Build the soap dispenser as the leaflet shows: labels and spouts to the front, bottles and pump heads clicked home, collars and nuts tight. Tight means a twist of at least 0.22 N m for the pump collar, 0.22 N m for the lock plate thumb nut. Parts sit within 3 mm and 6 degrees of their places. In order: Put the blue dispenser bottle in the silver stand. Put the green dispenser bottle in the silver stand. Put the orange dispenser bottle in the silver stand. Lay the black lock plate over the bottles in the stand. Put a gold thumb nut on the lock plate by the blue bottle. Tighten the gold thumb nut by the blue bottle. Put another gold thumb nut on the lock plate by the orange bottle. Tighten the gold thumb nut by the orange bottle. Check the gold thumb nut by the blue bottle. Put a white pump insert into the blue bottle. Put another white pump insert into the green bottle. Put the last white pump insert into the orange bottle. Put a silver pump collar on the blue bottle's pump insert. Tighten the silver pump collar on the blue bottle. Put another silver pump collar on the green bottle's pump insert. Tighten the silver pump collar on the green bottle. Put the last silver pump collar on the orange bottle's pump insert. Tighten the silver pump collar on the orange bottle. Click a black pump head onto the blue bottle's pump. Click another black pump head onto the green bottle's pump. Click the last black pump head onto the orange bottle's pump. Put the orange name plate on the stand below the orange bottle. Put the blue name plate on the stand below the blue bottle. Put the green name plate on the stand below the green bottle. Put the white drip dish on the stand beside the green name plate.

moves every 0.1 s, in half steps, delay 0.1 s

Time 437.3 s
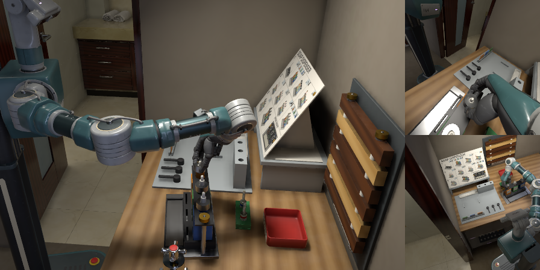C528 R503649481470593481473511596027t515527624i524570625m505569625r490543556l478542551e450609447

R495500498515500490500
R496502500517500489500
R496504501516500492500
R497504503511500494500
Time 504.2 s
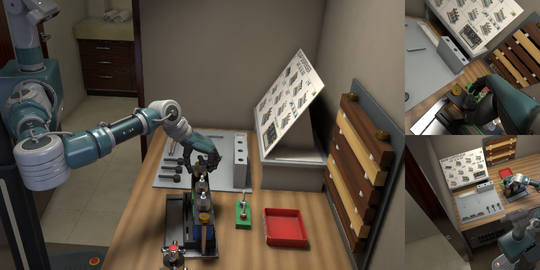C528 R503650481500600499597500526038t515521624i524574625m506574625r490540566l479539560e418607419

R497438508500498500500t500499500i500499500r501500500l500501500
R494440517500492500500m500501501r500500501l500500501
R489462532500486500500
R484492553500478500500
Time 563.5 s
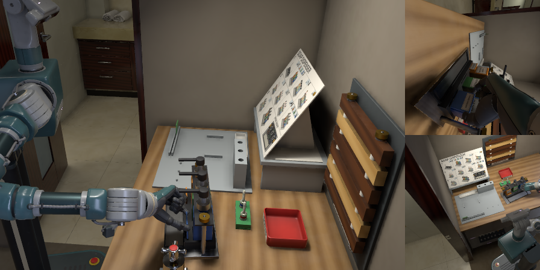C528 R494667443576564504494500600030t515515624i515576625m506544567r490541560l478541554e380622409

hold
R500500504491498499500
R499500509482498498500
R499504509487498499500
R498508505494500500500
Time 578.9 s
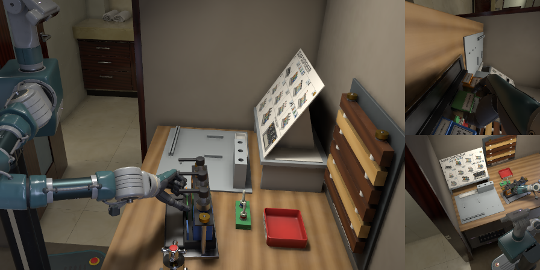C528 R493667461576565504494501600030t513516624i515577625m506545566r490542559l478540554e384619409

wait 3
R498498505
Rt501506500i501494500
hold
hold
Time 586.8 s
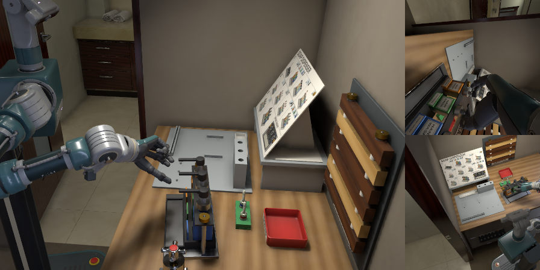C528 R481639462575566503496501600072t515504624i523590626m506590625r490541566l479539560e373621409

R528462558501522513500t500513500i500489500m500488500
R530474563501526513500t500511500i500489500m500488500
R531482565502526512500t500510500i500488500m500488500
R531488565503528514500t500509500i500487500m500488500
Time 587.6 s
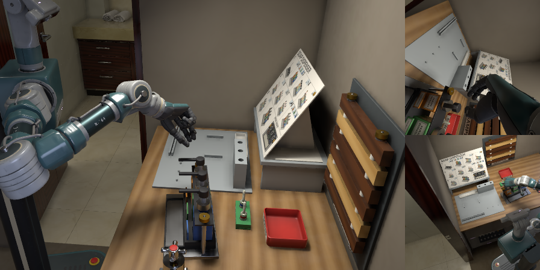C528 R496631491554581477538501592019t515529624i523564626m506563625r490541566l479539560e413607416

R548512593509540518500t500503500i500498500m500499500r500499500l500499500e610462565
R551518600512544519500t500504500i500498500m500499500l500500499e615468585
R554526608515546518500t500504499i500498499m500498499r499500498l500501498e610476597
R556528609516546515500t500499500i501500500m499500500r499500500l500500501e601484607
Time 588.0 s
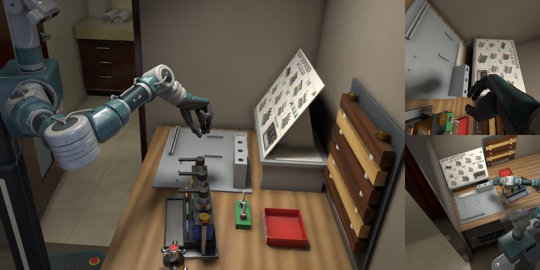C528 R507636512534589469565501576013t515533624i523560625m506561625r490540565l479539558e438599434

R556530607518546514500t500499501m500501501r500500501e587490610
R555532605520546514500i500502501l500500502
R555536605519546512500
R554538604521546509500
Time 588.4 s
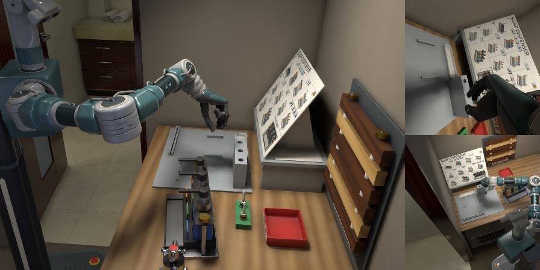C528 R518642532516595472585501553015t515531625i524561625m506562626r490540566l478539560e452598453

R553542602522546509500
R552548598522546507500
R547562591521542505500e524538615
R542578582520536501500e514544604
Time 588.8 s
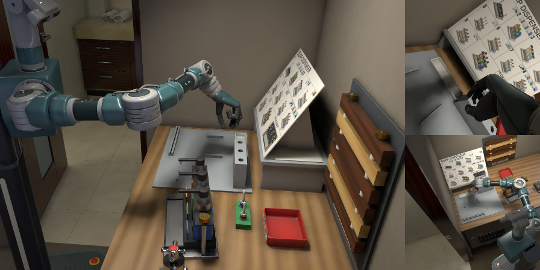C528 R530654557501599486598501518015t515532625i524562626m506562626r490540566l478539560e463605485

R538586571519534499500
R535584564517530500500
R527568550513524499500
R517548534508516499500
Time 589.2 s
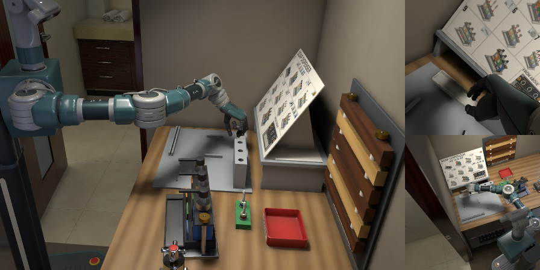C528 R537670570499600496600501498015t515532625i524562626m506562626r490540566l478539560e464613501

R508524514506508498500
hold
hold
hold
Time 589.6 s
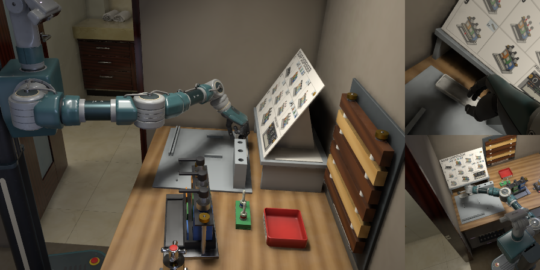C528 R539674573500600500600500493015t515532625i524562626m506562626r490540566l478539560e463617508

R496500501
hold
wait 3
R498518501
R498538501t500505500i500497500m500496500
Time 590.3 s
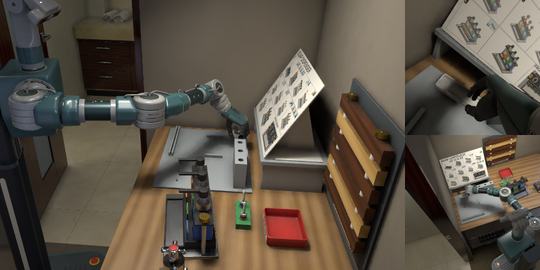C528 R539674573500600500600500493015t515532625i524562626m506562626r490540566l478539560e463617508

R496542501t500507500i500494500m500494500
R498532501m500494500
R496520501t500506500i500494500m500494500
R496506501t500506500i500494500m500494500
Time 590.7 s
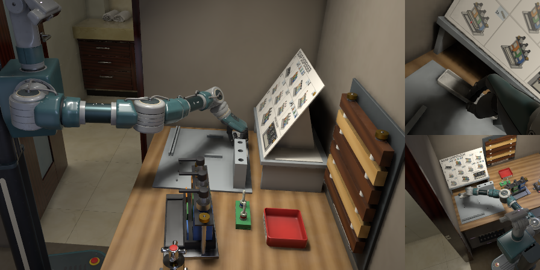C528 R539682573500600500600500493005t515537625i524557626m506557626r490540566l478539560e462622509

Rt500506498i500497499m500497499
Rt502519492i498492496m499492495r500501498l501500498
Rt504531484i496487493m498487491r500500497
Rt505534481i496485492m498485490l501500497
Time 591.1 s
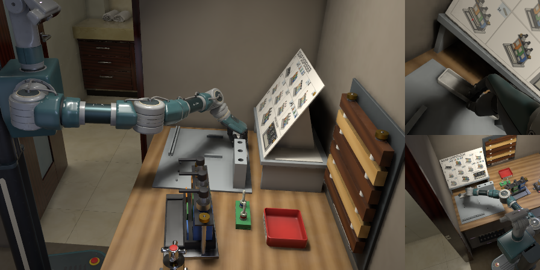C528 R539683573500600500600500493000t515540625i524554625m506554625r490540566l479539559e462622509

Rt505533482i497484492m500484490r500500497
Rm501484491r500500497l500500498
Rr500500497l500500498
Ri494486493r500500497l500500498
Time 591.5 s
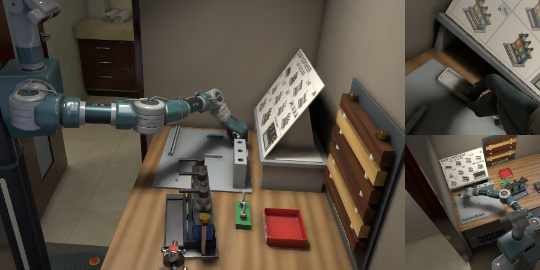C528 R539683573500600500600500493000t516541624i526552624m507553625r490540562l479540556e462622509

R496496501
R498480501r500501497l500501498
R498458501e502474499
R496426501e503458497
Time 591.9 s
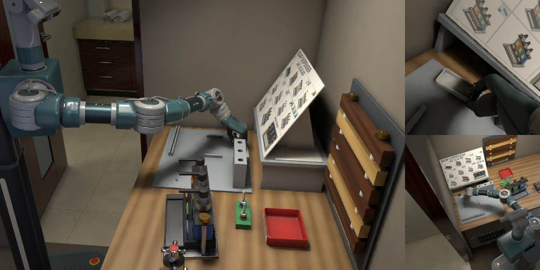C528 R539682573500600500600500493000t516541624i527552624m508554625r491540559l479540554e462622509

R496400500i493485493r499501498l500501498
R496386500
R495386498
R486404486i499482492r500502499e500450483
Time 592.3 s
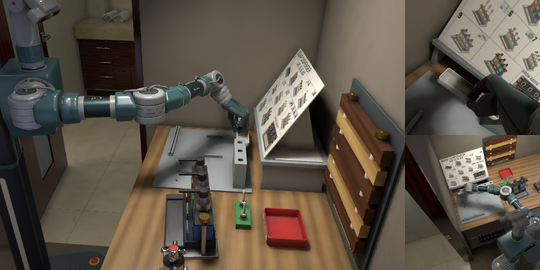C528 R539659573500600500600500493000t515542624i520554625m508553625r490541556l478541551e463609507

R476428466499498503500
R461442436
R446446414501498504500
R437450402502496506500
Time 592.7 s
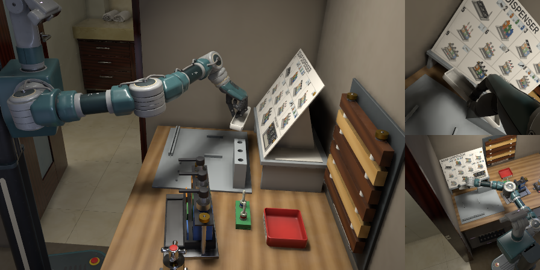C528 R533644563499600499600501494000t516542624i517554625m507552625r490543556l478541551e463601489

R435452401e479476382
R433454401500496506500t503531483i502481491
R433454401500496506500
R435458401500496506500
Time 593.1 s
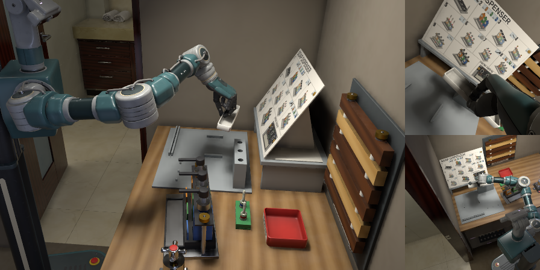C528 R521635544496600501600504496000t516542624i518554625m507552625r490543556l478541551e459597470

R434460399500496506500t501531484i499482492
R433462397500498506500
R433466397500498506500e439498407
R433478397500496506500t501532483i496486493m497483490e431504408
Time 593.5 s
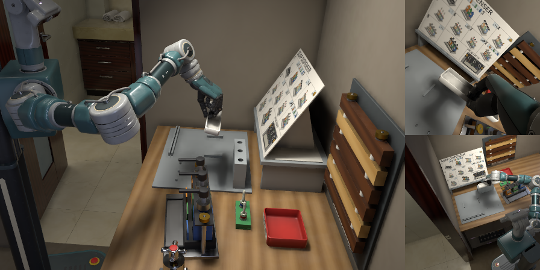C528 R505626518492600501600508498000t516541624i525553625m508553625r490543556l478541551e445596443

R432492395500496506500e423516409
R432502393500496506500
R432506393500496506500
R432510393500496506500
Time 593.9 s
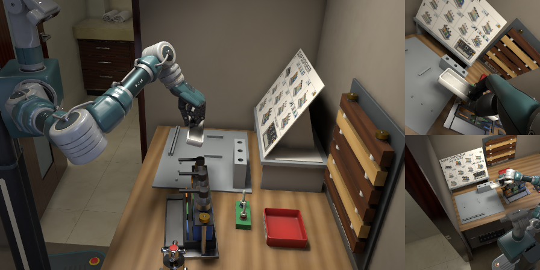C528 R493624498488599502599512501000t515542624i523554625m506553625r490543556l478541551e432599429

R433514397500496506500
R439522406
R445534418500498504500
R455562432500498504500
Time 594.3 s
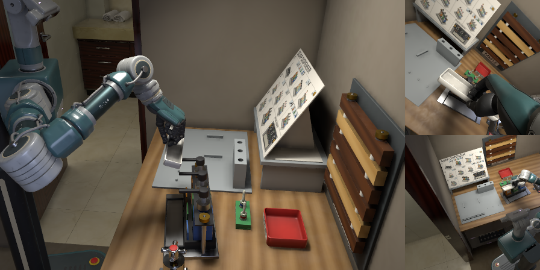C528 R477628473485599502599515504000t515542624i523554625m506553625r490543556l478541551e405608413

R464590445500498504500
R476608464
R484616480
R492618490
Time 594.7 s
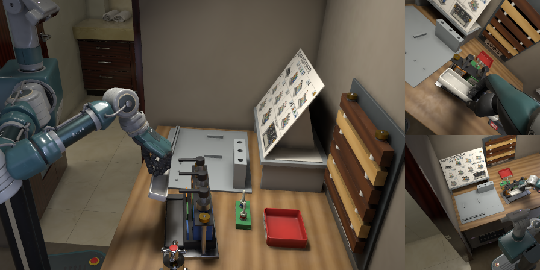C528 R470649463482598502598518505000t515542624i523554625m506553625r490543556l478541551e390612410

R498610494t501531483i497485493
R515586499
R530560501e527506503
R542536503
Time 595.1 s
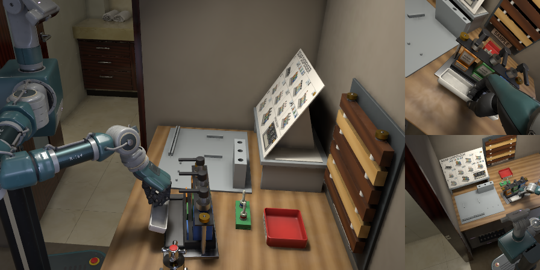C528 R471669461482598502598518505000t515542624i524554625m506553625r490543556l478541551e389612409

R542520503
R527508503
hold
hold
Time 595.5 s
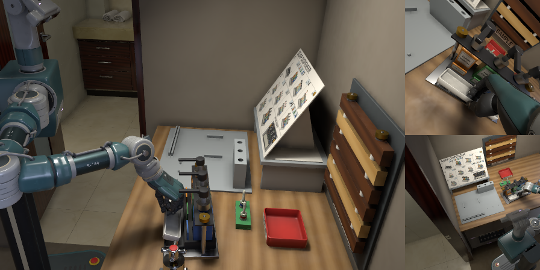C528 R480675462482598502598518505000t515542624i524553625m506553625r490543556l478541551e396613411

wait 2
R499498503
hold
R501496502
hold
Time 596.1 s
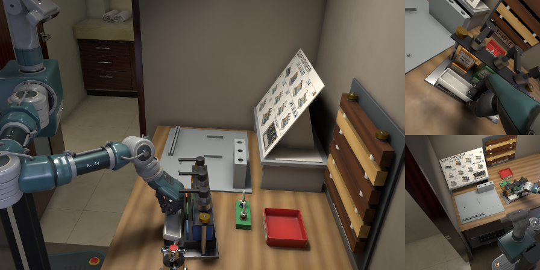C528 R479675462482598502598518505000t515542624i524553625m506553625r490543556l478541551e396613411

hold
hold
R494504500501498485500
R491510499501496474500
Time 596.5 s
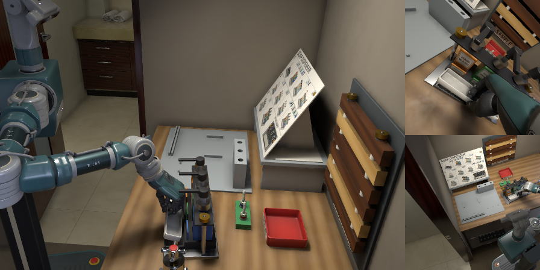C528 R480674462482598502598518505000t515542624i524553625m506553625r490543556l478541551e396613411

R491514499501496480500
R496516501
R503512501
R506504498t501530484m499482489
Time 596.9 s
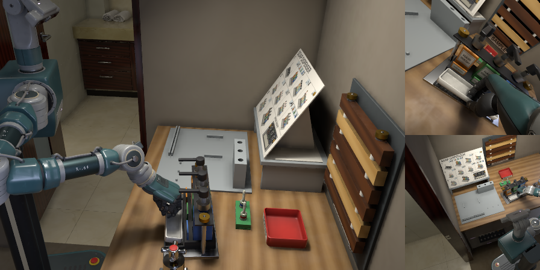C528 R479678461494600503600505507000t515542624i524553625m506553625r490543556l478541551e391613410

R503500497
R501502497499500496500
R496506500498500488500
R491512504495500482500
